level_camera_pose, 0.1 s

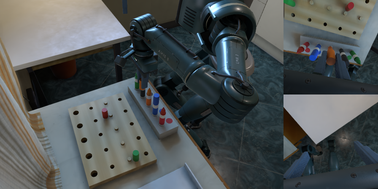R -74 505 1033, 0 100 0, -7 0 100, 110. L 8 546 558, 0 100 -1, -43 0 90, 20. Base. Camera 727, 1 74 68, 100 -1 0
R482626508500600500493500600110 L502637390500600499457500590020 B500500500

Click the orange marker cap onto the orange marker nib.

R481626508 L507639393500600500457500590010
